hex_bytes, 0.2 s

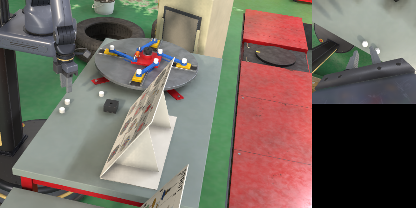R -266 934 1460, 1 100 0, 62 -1 -79, 35. Base. Camera 1011, 5 56 83, 100 -9 0

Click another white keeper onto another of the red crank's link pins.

80480F89F800800800AE8800800800
